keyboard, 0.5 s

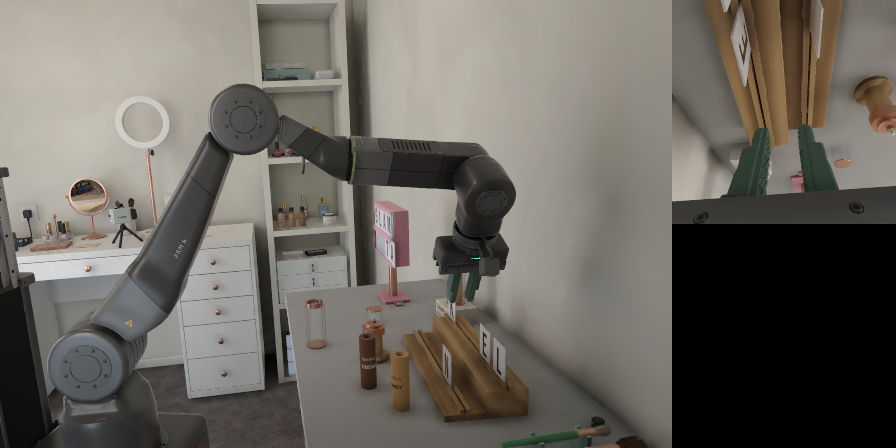R 209 295 828, -4 89 45, -100 0 -10, 22. Base. Camera 457, -1 19 98, 100 5 0

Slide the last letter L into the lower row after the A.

> d29 f14 s107 e1
